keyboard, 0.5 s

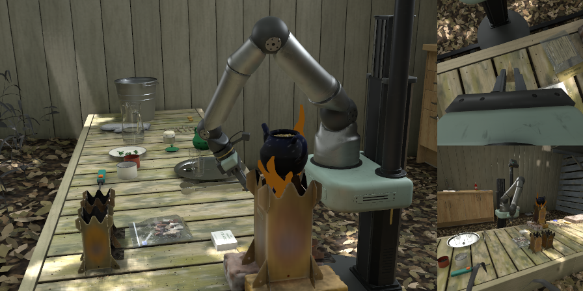R 81 547 1433, 53 85 -1, -2 0 -100, 17. Base. Camera 679, -1 28 96, 100 2 0

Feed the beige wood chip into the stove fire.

> x3 B 1 -58 0.0
